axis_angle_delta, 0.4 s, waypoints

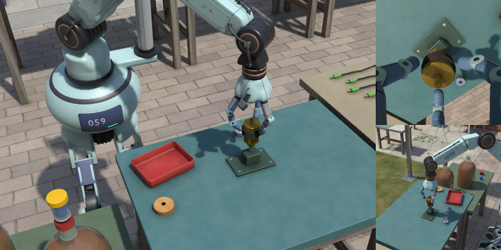R 449 362 142, 0 0 -100, -95 -31 0, 60, tips 0 -38 147, 33 19 146, -33 19 147. Camera 1332 -69 871, -77 22 -60, 31 95 -5

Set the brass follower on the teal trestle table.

position: 0.0 0.0 0.0; gripper: 2.6; thumb: 0.0 1.8 -0.3; index: -1.5 -0.9 -0.2; middle: 1.7 -1.0 -0.4
